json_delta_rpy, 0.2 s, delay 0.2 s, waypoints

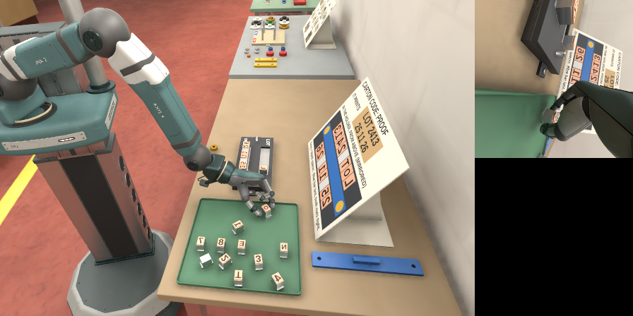R 344 606 26, 72 30 -63, -39 92 0, 17, tips 15 24 125, 15 69 126, 6 44 74. Base. Camera 885 461 671, -77 11 -63, 18 98 -5

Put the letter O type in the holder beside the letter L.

{"arm": {"position": {"x": 0.0, "y": 0.0, "z": 10.0}, "rotation": {"roll": 0.0, "pitch": 0.1, "yaw": -0.1}, "grip": 0.19, "thumb": {"thumb_x": 0.1, "thumb_y": -1.6, "thumb_z": 0.0}, "index": {"index_x": 0.0, "index_y": 2.0, "index_z": 0.0}, "middle": {"middle_x": 0.0, "middle_y": 0.1, "middle_z": -0.1}}, "base": {"forward": -1.0, "left": 0.0, "turn_left": 0.0}}
